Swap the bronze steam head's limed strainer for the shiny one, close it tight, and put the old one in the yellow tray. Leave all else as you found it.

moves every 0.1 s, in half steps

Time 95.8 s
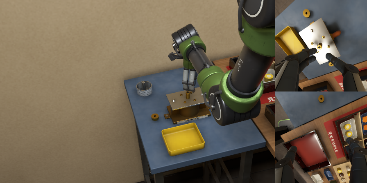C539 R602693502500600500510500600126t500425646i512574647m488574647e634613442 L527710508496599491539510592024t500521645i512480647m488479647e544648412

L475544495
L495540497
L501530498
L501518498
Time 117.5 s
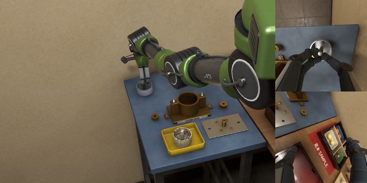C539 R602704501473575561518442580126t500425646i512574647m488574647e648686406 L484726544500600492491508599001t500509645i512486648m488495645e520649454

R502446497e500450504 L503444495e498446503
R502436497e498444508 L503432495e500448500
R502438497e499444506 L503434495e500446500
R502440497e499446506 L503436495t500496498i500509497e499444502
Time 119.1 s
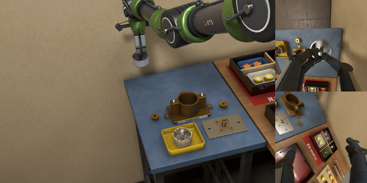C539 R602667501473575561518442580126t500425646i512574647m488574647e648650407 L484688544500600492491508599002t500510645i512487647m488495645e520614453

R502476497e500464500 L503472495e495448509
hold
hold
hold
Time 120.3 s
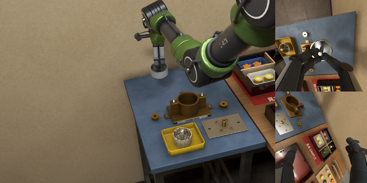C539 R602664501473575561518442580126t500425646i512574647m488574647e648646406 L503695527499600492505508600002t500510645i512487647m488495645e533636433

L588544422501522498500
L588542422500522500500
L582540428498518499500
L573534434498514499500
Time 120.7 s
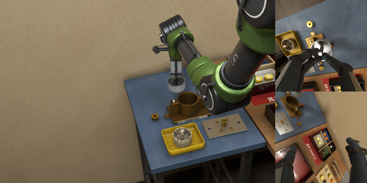C539 R602664501473575561518442580126t500425646i512574647m488574647e648646406 L518703514498600493518507598002t500510645i512487647m488495645e541646418

L555526449500510500500
L540518463500506500500
L523508481
hold
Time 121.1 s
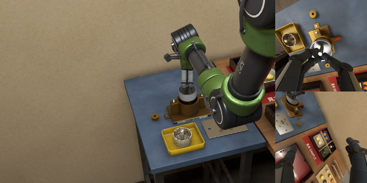C539 R602664501473575561518442580126t500425646i512574647m488574647e648646406 L526707507498600493522508597002t500510645i512487647m488495645e545649410

hold
hold
hold
hold
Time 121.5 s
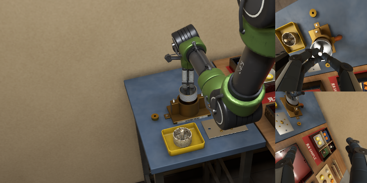C539 R602664501473575561518442580126t500425646i512574647m488574647e648646406 L526707507498600492522508597002t500510645i512487647m488495645e545649410

hold
L500512500
L499530502
L500554500
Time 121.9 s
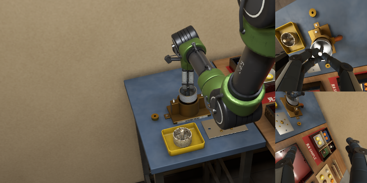C539 R602664501473575561518442580126t500425646i512574647m488574647e648646406 L526710507498600492522508597002t500510645i512487647m488495645e545649410

L500564500
L501562498
L502550497
L502534497
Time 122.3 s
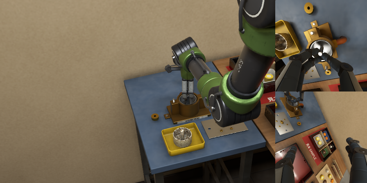C539 R602664501473575561518442580126t500425646i512574647m488574647e648646406 L526721508498600492522508597002t500510645i512487647m488495645e544649412

L502524497t500497499i500507497
Lt500499500i500502499
L501504498t500501500i500499500m500499500
Lt500502500i500498500m500497500
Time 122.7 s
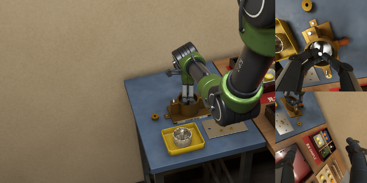C539 R602664501473575561518442580126t500425646i512574647m488574647e648646406 L526724507498600492522508597003t500511646i512486648m488495645e544648412

Lt500503500i500497500m500496500
Lt500503500i500497500m500496500
Lt500503500m500496501
L502498497i500501500m500496501
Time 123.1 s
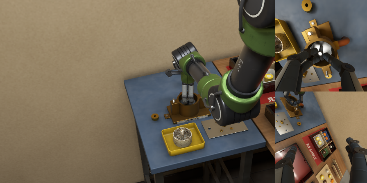C539 R602664501473575561518442580126t500425646i512574647m488574647e648646406 L526724507498600492522508597010t500514646i512483648m488491645e544648412

Li500503499m500496501
hold
Lm500498501
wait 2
L501482498
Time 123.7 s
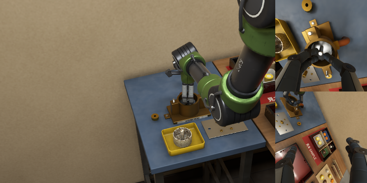C539 R602664501473575561518442580126t500425646i512574647m488574647e648646406 L526724507498600492522508597012t500515646i512485647m488486647e544648412

L504464498
L513444489500504500500
L528440477500506500500t500504500i500497500m500496500
L553464457499510502500t500507500i500494500m500493500
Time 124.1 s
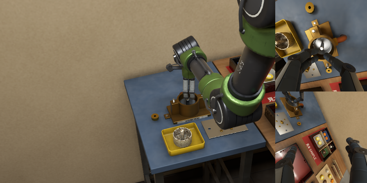C539 R602664501473575561518442580126t500425646i512574647m488574647e648646406 L528717506498600493524508597013t500516646i512485647m488486647e545650409

L576496438497514501500
L593530425497518501500
L595548421497518501500
L590554425497518501500
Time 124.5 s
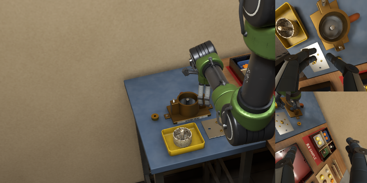C539 R602664501473575561518442580126t500425646i512574647m488574647e648646406 L542719495497600492533509594025t500522646i512480647m488480647e550653397

L581552434497516501500
L563540449
L545528464498506499500
L526514480
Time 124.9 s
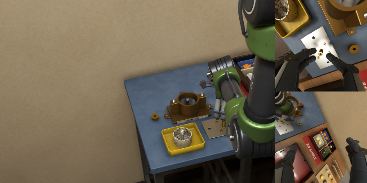C539 R602664501473575561518442580126t500425646i512574647m488574647e648646406 L554727485495599491540511591025t500522646i512480647m488480647e552654389

hold
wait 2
L499498497
hold
L499498497
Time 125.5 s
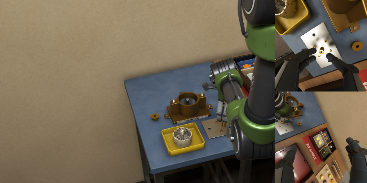C539 R602664501473575561518442580126t500425646i512574647m488574647e648646406 L555728484496599490540511591025t500522646i512480647m488480647e552654388

L498498499
hold
hold
hold
L503510499
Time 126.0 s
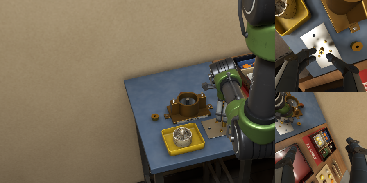C539 R602664501473575561518442580126t500425646i512574647m488574647e648646406 L555728484496599490540511591025t500522646i512480647m488480647e552654388

L504522498
L504530498
L504528498
L501524498
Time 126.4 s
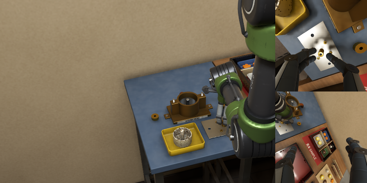C539 R602664501473575561518442580126t500425646i512574647m488574647e648646406 L555732484496599490540511591025t500522646i512479647m488480647e552654390

L501518498
L501510498
L501504498
hold
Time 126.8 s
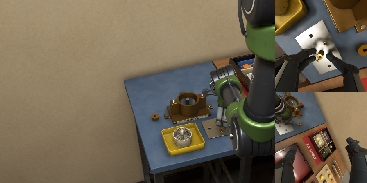C539 R602664501473575561518442580126t500425646i512574647m488574647e648646406 L555735484496599490540511591025t500522646i512479647m488480647e552654390

Lt500495500i500505500m500504500
Lt500494500m500505500
Lt500494500i500506500m500505500
Lt500494500i500506500m500505500
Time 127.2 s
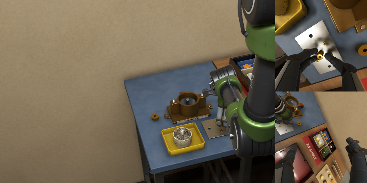C539 R602664501473575561518442580126t500425646i512574647m488574647e648646406 L555735484496599490540511591016t500517646i512484647m488483647e552654390

Lt500494500i500506500m500505500
Lt500494500i500506500m500505500
Lt500499500i500506500m500505500
Lt500500499i500501499m500506500
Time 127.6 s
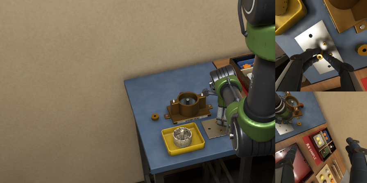C539 R602664501473575561518442580126t500425646i512574647m488574647e648646406 L555735484496599490540511591008t500514646i512489648m488489647e552654390

Lt500494498i500504498m500503499
Lt500487495i500508496m500506497
Lt500482492i500512495m500509495
Lt500486494i500511496m500507496
hold
Lt500488495
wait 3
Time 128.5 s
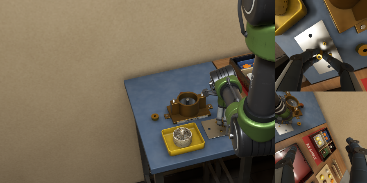C539 R602664501473575561518442580126t500425646i512574647m488574647e648646406 L555735484496599490540511591004t500511645i512489647m488490646e552654390

hold
hold
L503496499
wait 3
L501482498
L501466498
L496438502i500513495m500508497
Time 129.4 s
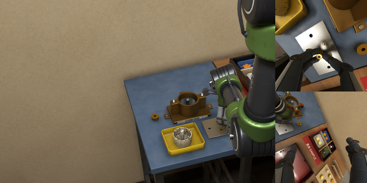C539 R602664501473575561518442580126t500425646i512574647m488574647e648646406 L555733485496599490540511591004t500511645i512488647m488490646e552654390

L489412507i500512495m500507497
L473398519t500487494i500513494m500508496
L456398532500498500500t500485493i500514493m500510496
L438414547t500484493i500516493m500511496
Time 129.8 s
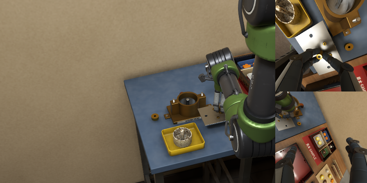C539 R602664501473575561518442580126t500425646i512574647m488574647e648646406 L551718487496599491540510591004t500511645i512489647m488490646e552654390

L423432559
L414454568
L410470570499498502500
L415486566
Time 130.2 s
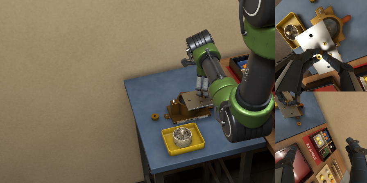C539 R602664501473575561518442580126t500425646i512574647m488574647e648646406 L537709499496599490539511591004t500511645i512489647m488491646e548652403

L424496558
L447508539
L469514521502500501500
L489510507
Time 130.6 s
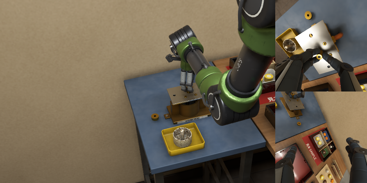C539 R602664501473575561518442580126t500425646i512574647m488574647e648646406 L526711507496599490539511592004t500511645i512489647m488491646e543648413

hold
L501496498
hold
hold
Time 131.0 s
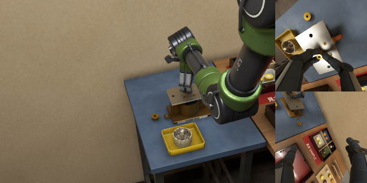C539 R602664501473575561518442580126t500425646i512574647m488574647e648646406 L525712508496599490539511592004t500511645i512489647m488491646e543648413

hold
hold
L503500499499498502500
L503504499499496502500
L504508500497496501500
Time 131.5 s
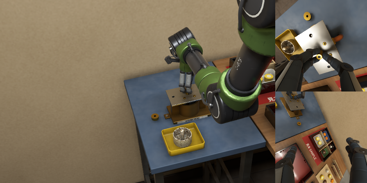C539 R602664501473575561518442580126t500425646i512574647m488574647e648646406 L525713508495599490537511592004t500511645i512489647m488491646e543648414

L503508499497496501500
L503508499
L501508498
L502508497
